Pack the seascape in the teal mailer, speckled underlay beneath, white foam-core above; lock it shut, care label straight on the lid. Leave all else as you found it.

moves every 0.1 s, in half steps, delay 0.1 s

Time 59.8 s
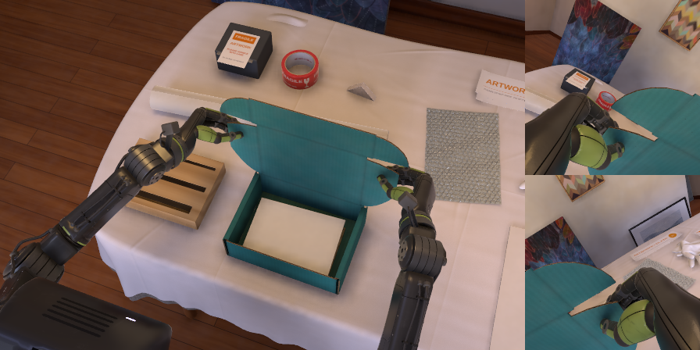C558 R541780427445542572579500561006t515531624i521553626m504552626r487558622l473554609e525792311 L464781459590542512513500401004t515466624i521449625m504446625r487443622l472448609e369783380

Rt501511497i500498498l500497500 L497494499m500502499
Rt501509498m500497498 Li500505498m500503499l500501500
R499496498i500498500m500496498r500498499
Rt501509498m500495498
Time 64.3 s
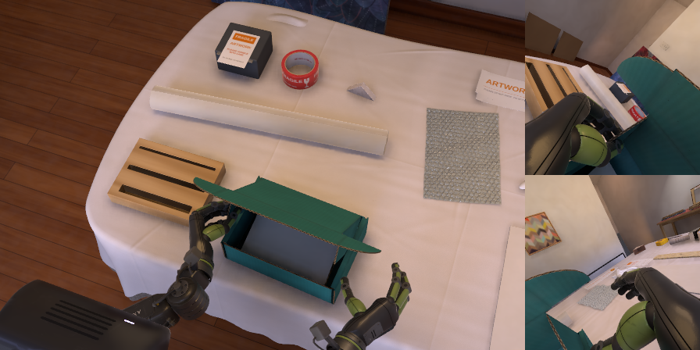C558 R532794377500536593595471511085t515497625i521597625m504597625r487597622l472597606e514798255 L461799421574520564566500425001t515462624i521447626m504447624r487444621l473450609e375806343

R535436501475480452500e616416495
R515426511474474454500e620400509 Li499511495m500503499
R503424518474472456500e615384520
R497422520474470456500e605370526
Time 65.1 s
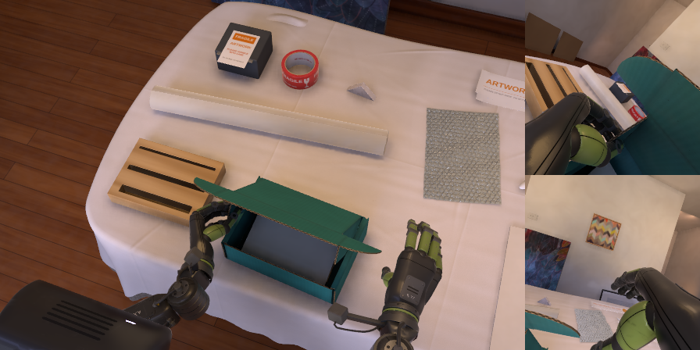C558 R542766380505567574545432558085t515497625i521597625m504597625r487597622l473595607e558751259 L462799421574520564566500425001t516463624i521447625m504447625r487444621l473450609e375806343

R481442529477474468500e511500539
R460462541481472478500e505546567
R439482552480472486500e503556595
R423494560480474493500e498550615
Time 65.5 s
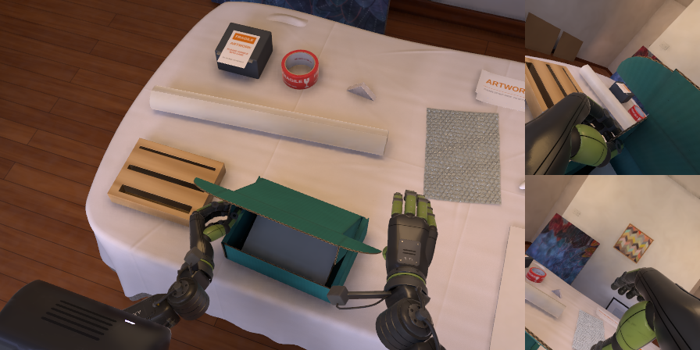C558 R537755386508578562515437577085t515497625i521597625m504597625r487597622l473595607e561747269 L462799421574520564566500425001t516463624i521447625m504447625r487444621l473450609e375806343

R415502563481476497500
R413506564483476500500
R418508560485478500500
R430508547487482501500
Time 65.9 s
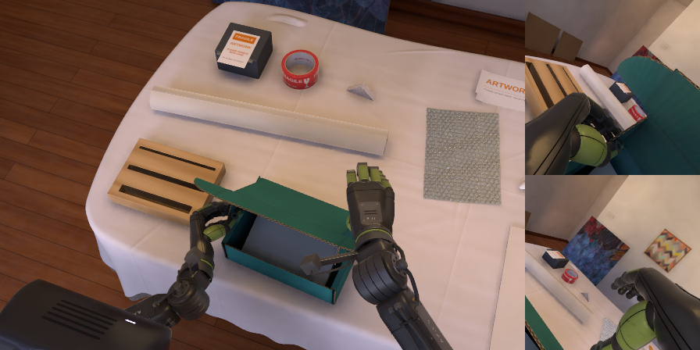C558 R519756399499586551497449586085t515497625i521597625m504597625r487597622l473595607e559756294 L462799421574520564566500425001t516463624i521447625m504447625r487444621l473450609e375806343

R444512533489488500500
R462518513494494500500
R475522497498498501500
R482524488498498501500
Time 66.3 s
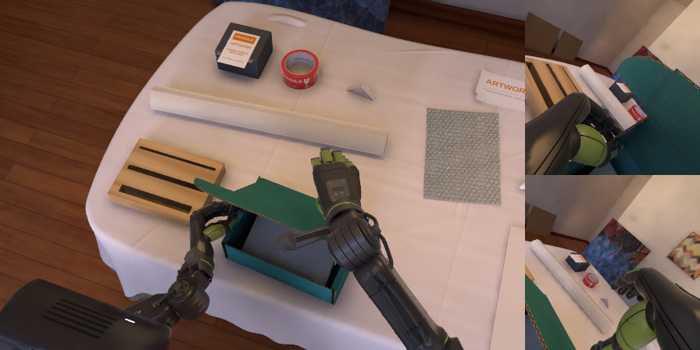C558 R507759407495590543488457589085t515497625i521597625m504597625r487597622l473595607e555759309 L462799421574520564566500424001t516463624i521447625m504447625r487444621l473450609e375806343

R485522489
R491512493
hold
R497498499
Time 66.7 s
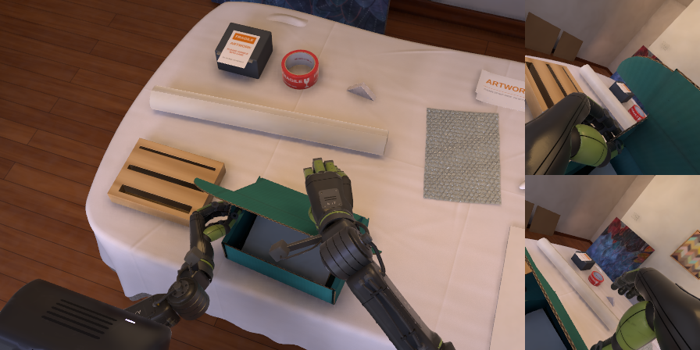C558 R504764405494591542487458590085t515497625i521597625m504597625r487597622l473595607e554761308 L462799421574520564566500425001t516463624i521447625m504447625r487444621l473450609e375806343

hold
Lt501494498i499508497m500501499
R499498498 L500502496t500498500i500503499m500501500
L497502493t500501500i500499500m500499500r500499500l500499500
L492502486t500503500i500497500m500497500r500496500l500496500
L485498478t500505500i500495500m500495500r500494500l500495500
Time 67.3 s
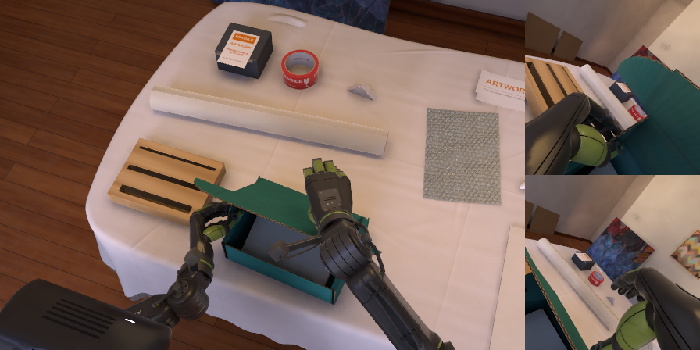C558 R504764405494591542487458590085t515497625i521597625m504597625r487597622l473595607e554761308 L462800420574520564565500424003t516464624i521446625m504446625r487444621l473450609e375806343

L471494464t500517500i500481500m500483501r500488500l500476500
L458492458501500502500t500527500i500471499m500473500r500475501l500473502
L447490474504500511500t500534500i499469501m500469501r500467502l500462498
R497500497 L437486497508502520500t499524500i500475500m500478501r500476501l499476497e435482508
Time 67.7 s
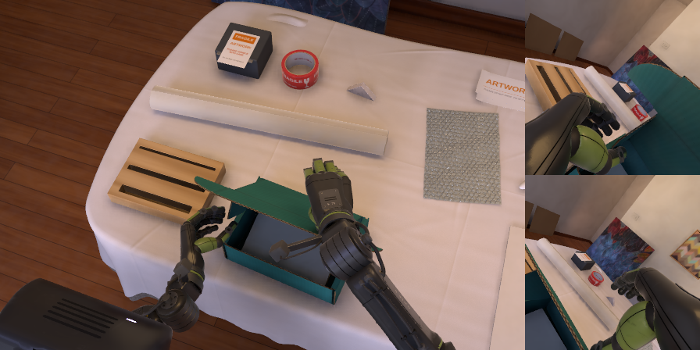C558 R504764405494591542487458590085t515498625i521597625m504597625r487597622l473595607e554761307 L456799413574521564565500424035t516479625i521428626m504430626r487430621l472429610e369806338

R492514486497504499500t501499499 L424482521512502532500m500484500r500485499l501487496e421470529
R488532470493506498500t501498499 L417478535515504539500r500494499l501494498e416460537
R484546459491506499500 L415474542518506547500e411448541
R482552453491506499500 L422474541520510550500e412438543
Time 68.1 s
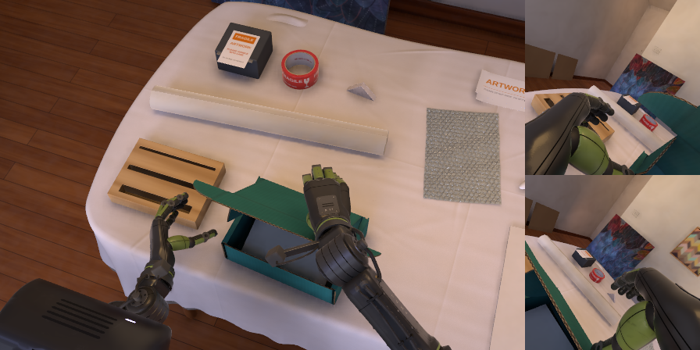C558 R503767402495592540489460591084t515499624i521597625m504597625r487597622l473595607e554763306 L441796417569532564561521424084t515503625i521404626m504405626r487404622l473407608e353800342

R483556455489506498500t500496500 L447474534518516551500e425434549
R485560461487504499500 L474476527513524551500
R485564467487502499500t500496500 L495480521510528552500
R487568471484500498500 L508480516510530552500
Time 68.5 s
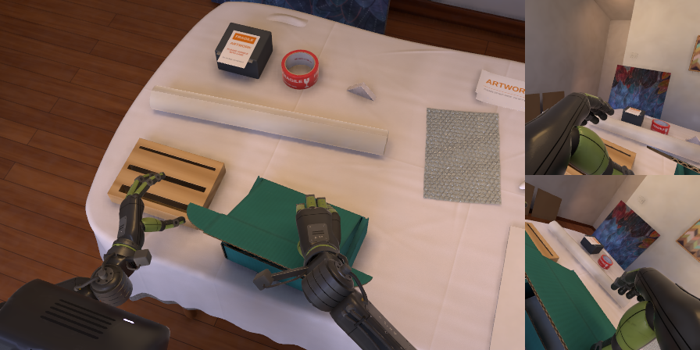C558 R499780393498595533493467594085t515498625i521597625m504597625r487597622l473595607e553767301 L428792424562549561537550422085t514503625i521403626m504403626r487403622l473402606e336786353

R487570477482498498500t500497499 L512480515509530550500
R489570483482500498500 L512480515509530550500
R492570484482500498500 L512480515509532550500
R492570486480500499500 L512480515507532551500
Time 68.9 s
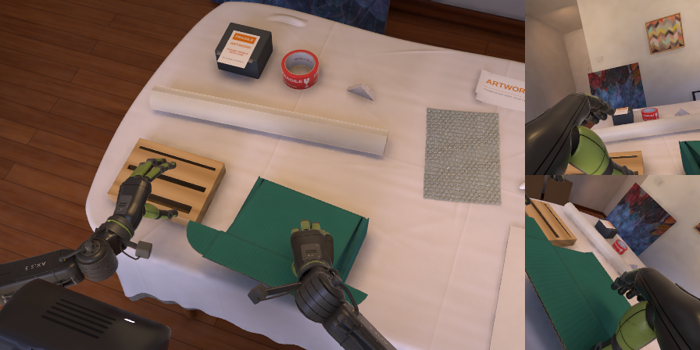C558 R497795388499598520492480598086t515496624i521597625m504597625r487597622l473595607e551772299 L430789428552568552497562422085t515503625i521403626m504403626r487403622l473402606e331774364

R495564491482500498500e490512506 L513482512506530547500
R496558495485500500500e492510507 L517488506503530540500
R499544496t501500500 L526496494496530529500
R500534496500500500500 L534502482488530520500
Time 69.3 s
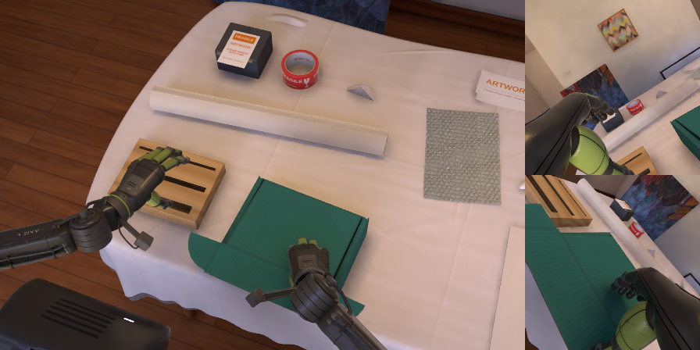C558 R496809385500600507492493599087t515495624i521597625m504597625r487597622l473595607e548775300 L433786431537582544459557429085t515503625i521403626m504403626r487403622l473402606e331761373

R500522496511500500500 L537506475483528511500
R500516496522500500500t501501501 L540510471479528506500
R500512494522500502500 L540512471478526504500e522478528
R500510494516500502500t501502501 L540510471478526504500
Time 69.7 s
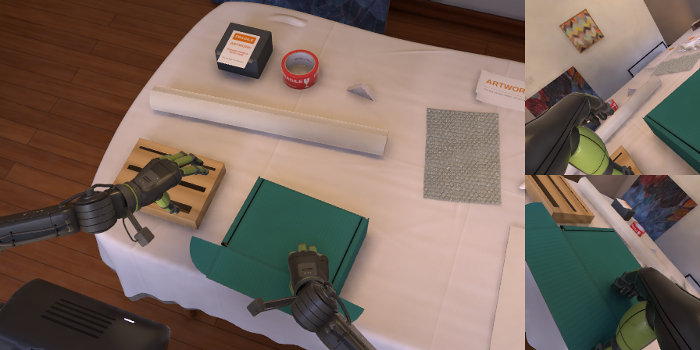C558 R496815385500599514492486599087t515495624i521597625m504597625r487597622l473595607e548777295 L441788426536590527439544435085t515503625i521403626m504403626r487403622l473402606e334756379

R501508497509500501500 L539510474478526504500
Rt501503500 L537512475481524505500
Rt502503500 L531510479484518504500
Rt502504501m500499501 L520506486488514503500
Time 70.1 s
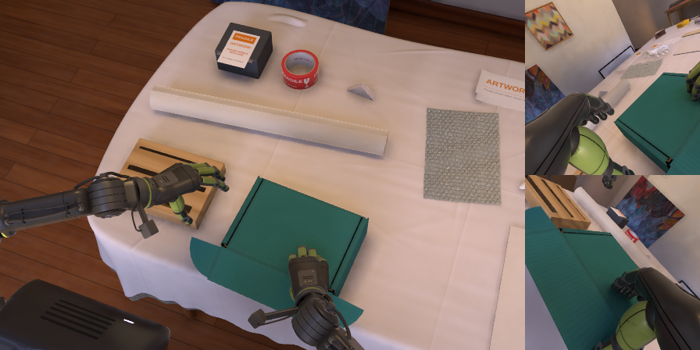C558 R495816385499598521492479597087t514495624i521597625m504597625r487597622l473595607e548778291 L449791419535593506425532442085t515503625i521403626m504403626r487403622l473402606e340752386

Rt502504501 L510500492
L502498495497502499500
Rt503504501
Rm500498500
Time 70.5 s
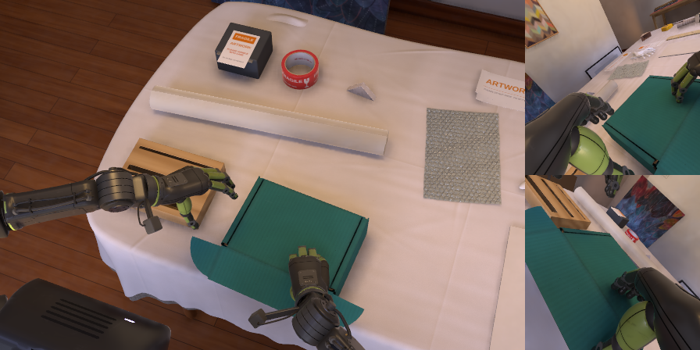C558 R496816385499598521492479597087t514496624i521597625m504598626r487597622l473595607e548778291 L452792417535594498421528445085t515503625i521403626m504403626r487403622l473402606e342751388

R499500498
R499482498t502503501i500499500m500499500
R499458498t501503501i500498501
R504436499504502500500t501501500i499500500
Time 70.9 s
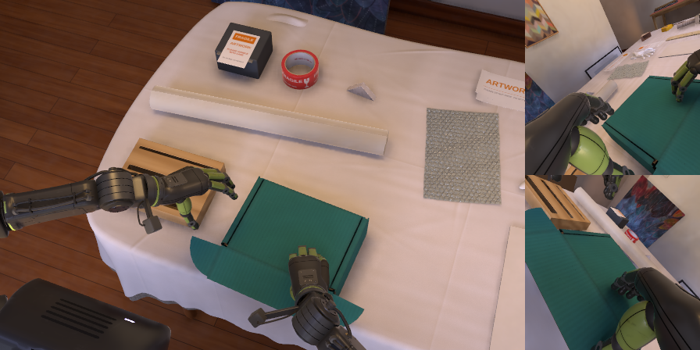C558 R495813385499598520492480598085t515496625i521597625m504597626r487597622l473595607e548778292 L452792417535594498421528445085t515503625i521403626m504403626r487403622l473402606e342751387

R510422498507502502500
R521412498513500501500t500498499i500501499
R534412500519500503500
R561438498511496513500 L501496497
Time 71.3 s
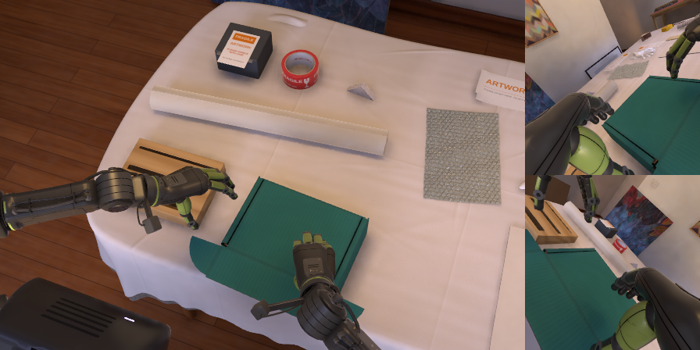C558 R499797385498596527493472596085t515497624i521597625m504597626r487597622l473596607e552772292 L452792417535594498421528445085t515503625i521403626m504403626r487403622l473402606e342751387

R584470495502494521500
R586496494498494522500 L500502496504502499500
R572516493501494519500 L499510492507502497500
R546530486510496509500 L492524486515500494500
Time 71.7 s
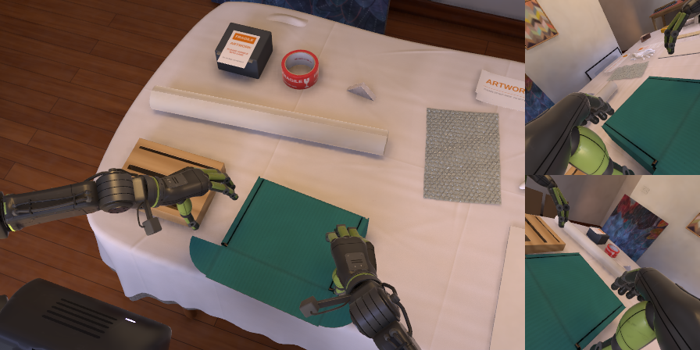C558 R515792384484594529493469595085t515497624i521597625m504597626r487597622l473596607e559759280 L452793417535594499421529446085t515503625i521403626m504403626r487403622l473402606e342752387

R518538480519498499500 L488534481522500489500
R498544477522498491500 L488542479525500486500
R490546480525498488500 L490548480525500486500
R488548485525498488500 L492550484525500486500
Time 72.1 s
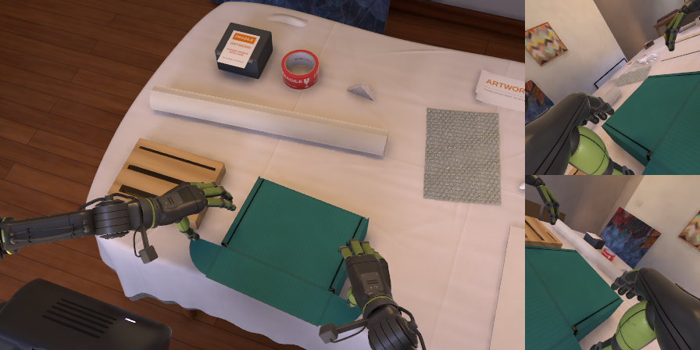C558 R519800381484590542491457590086t515497624i521597625m504597626r487597622l473596607e559757270 L451801414543589513424543452085t515503625i521403626m504403626r487403622l473402606e338759381

R490550487523500489500 L495550487523500489500
R495548491516500492500 L497548493519500493500
R495544498510500494500 L502542495511500496500
R492538507 L510538498506500498500
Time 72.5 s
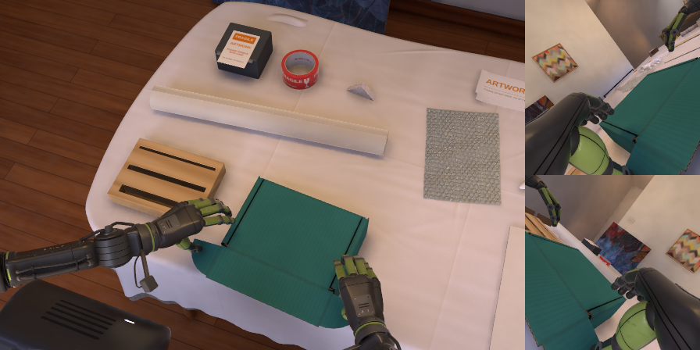C558 R518811380490583554487445582085t516497624i521597625m504597626r487597622l473596607e551769263 L450811412549583526428556459084t515502625i521403626m504403626r487403622l473402606e337773370

R487536511 L516534498
R484528515 L520530496
R484522513 L520522496t501501500
R488512507 L513512495t501501500
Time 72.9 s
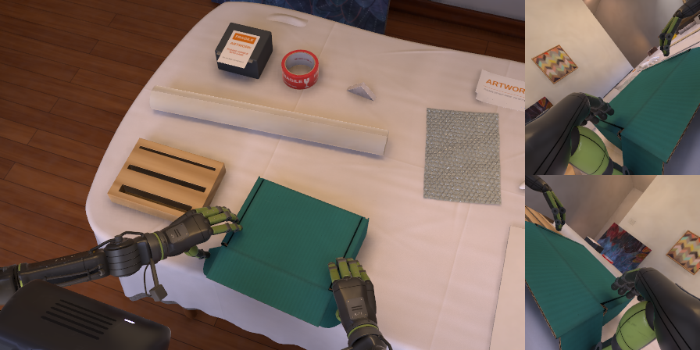C558 R515818382491583555487444582086t515497624i521597625m504597626r487597622l473596607e546777264 L454818411549583527428556460085t514503625i521403626m504403626r487403622l473402606e340780367

Lt501501499
hold
R500498500 Lt502500499
L500498500
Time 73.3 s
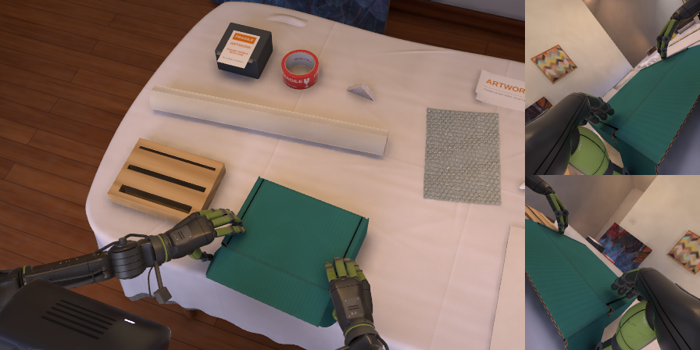C558 R514819383491583555487444582086t515497624i521597625m504597626r487597622l473596607e545779265 L455819411549583527428556460085t514504624i521403626m504403626r487403622l473402606e342782367

R498500501 Lt502500500
R492502501 L507502495500500500500
R484506502497502499500t500501501e497506510 L512504491499500503500
R479504502493502498500e501504513 L512504487498500505500
R481500501493500498500e503502512 L511502485496500506500t502500501
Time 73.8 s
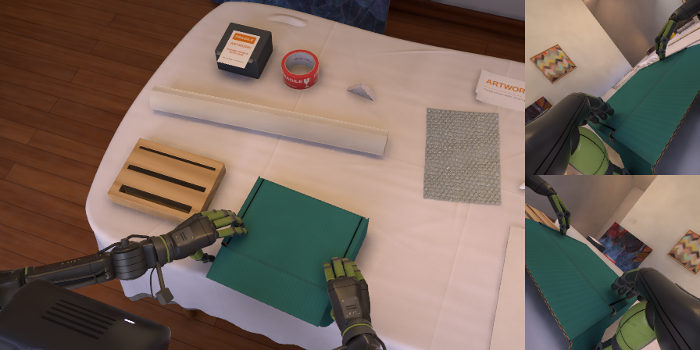C558 R512820383492583555487445582085t514497624i521597625m504597626r487597622l473596607e545780266 L456820410548583527427555460085t515504624i521403626m504403626r487403622l473402606e343782367

Rt502500500e500502506 L507500491
R496500500 L503498497500500500500
R500502504505500502500 L503500501502500495500t502499501
R500502506507500502500t503500500 L505504507503500492500
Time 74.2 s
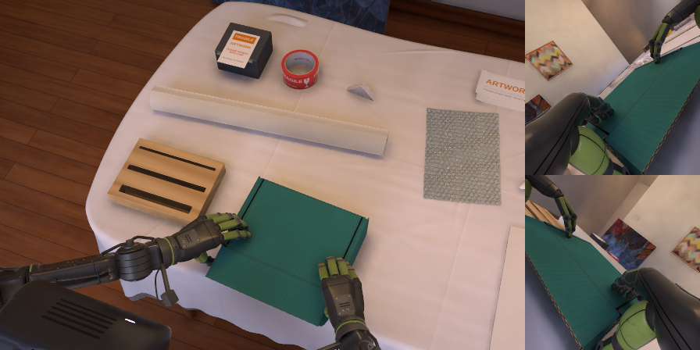C558 R510820383492585552486448584085t513497625i521597625m504597626r487597622l473596607e545780268 L458820409546585526426553459086t515504624i521403626m504403626r487403622l473402606e345782368

R499502509507500502500 L505504509504500494500
R500502511507500502500 L507502506502500495500t500497500i500501500r500505500l500504502
R498502511t502501500 L508502505r500499500l499500500
R498502511504502500500 L508500505501500497500r500504500l500503502
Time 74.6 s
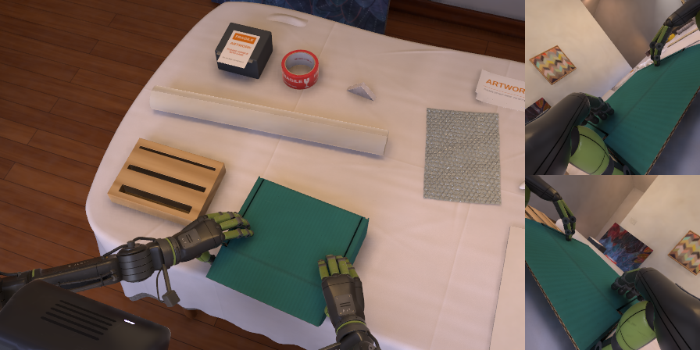C558 R510821385491582556487443581086t515496624i521597625m504597626r487597622l473596607e542783268 L459821410550582527428557460086t516504625i521403626m504403626r487404622l472403606e346785366

R504500509 L505500509503500497500
R510500505m500499499 L498500511i500501500m500501500r500504500l500502501
R516496496t500502500 L487496510r500502500
R517494489 L479494506
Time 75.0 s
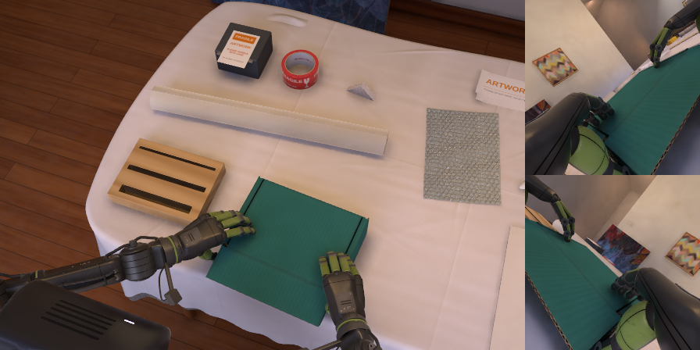C558 R511821387491581558488441580086t516496624i521597625m504597625r487597622l473596607e541784268 L460821412552581528429559461084t515503624i521404626m504403626r487408622l472406608e347786366

R511494489 L484494502r500496500l500498499
L494496500t500501500i500499500m500499500r500494500l500495498
hold
Rm500501501
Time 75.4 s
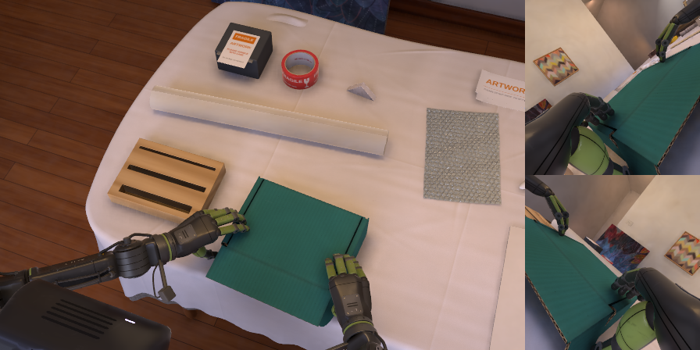C558 R514820386491581558488442580085t516497624i521597625m504596625r487597622l473596606e543782267 L457821413552581528429559461083t515503625i521405626m504404626r487405622l472406607e345784366

R497498499t500501501 L499498498
R493496492496500500500 L497496488498500505500
R485494484491500499500 L496496480495500508500e493482516
R482496486490500497500t500501500 L500496478495500508500t501500500e497486514
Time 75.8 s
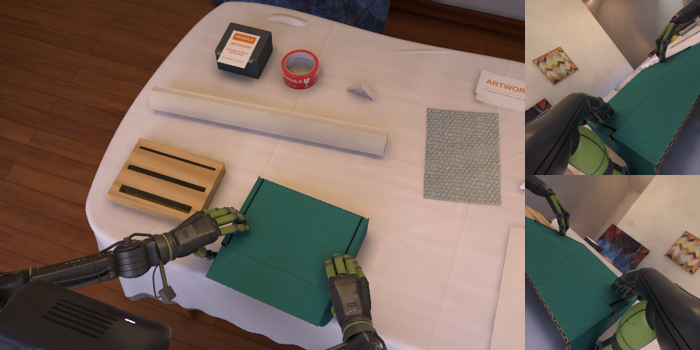C558 R513820385491582557488443581085t515497625i521597625m504597626r487597622l473596606e543781267 L457821412550582528428557461085t514504624i521404626m504403626r487403622l472402606e344783367

R483500494 L504498483e503496507
R490500502500500500500 L508500493500500500500t502499500
R496502506505498502500t501499500 L507502502502500495500
R499502509507500502500t502499500 L507502506504500494500
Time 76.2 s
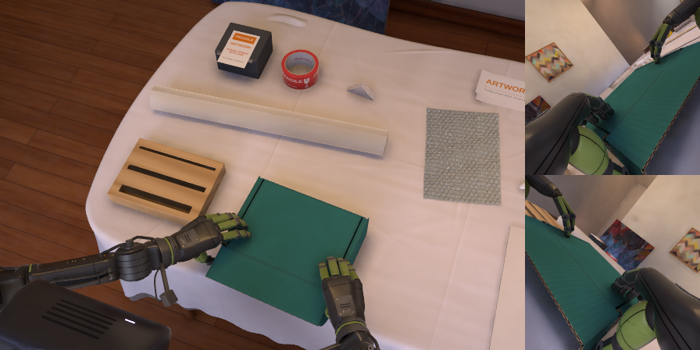C558 R510820384492584553487446583084t514498625i521597625m504597626r487597622l473596606e544781267 L458821409547584526426554460086t514504624i521404626m504403626r487403622l472402606e345782369

R500502511504500500500 L507502506502498495500
R498502511504500500500m500499500 L508502505502498495500
R498502511t502501500 L508502505
R503500507503500501500 L505500507501500497500
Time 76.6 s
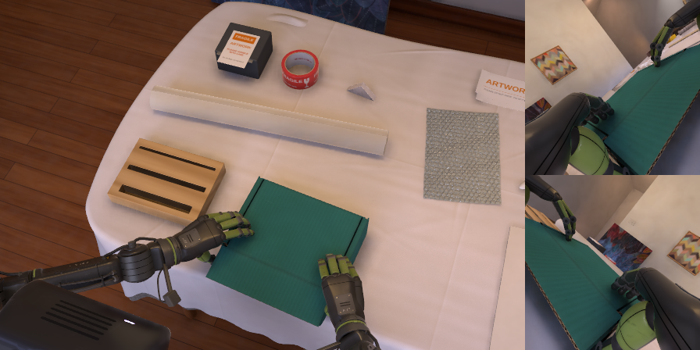C558 R510821386491582557487443581086t515496624i521597625m504597625r487597622l473596606e542783268 L460821411551582528429558460086t515504624i521404626m504403626r487403622l472402606e346785366

R510500505 L498498511t501498500
R516498498t501502500 L487496511i499500500
R517494489 L480494508
R511494489t500502500 L484494502
